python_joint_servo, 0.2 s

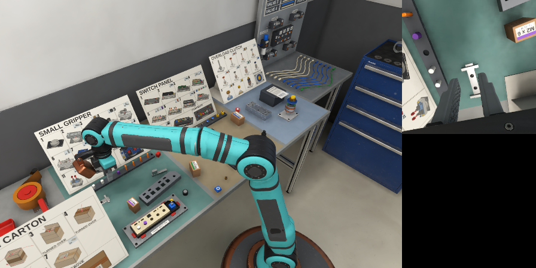R joints -41 14 80 4 83 -53, 619 497 136, -1 7 -100, -100 -5 1, 26. Base. Camera -146 615 975, 59 -45 -67, -61 -80 0
arm.servo_j([-0.709, 0.239, 1.402, 0.062, 1.456, -0.919])
arm.gripper.move(0.026)
base.move(0.000, 0.000, 0.000)

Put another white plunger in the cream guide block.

arm.servo_j([-0.712, 0.361, 1.273, 0.022, 1.485, -0.929])
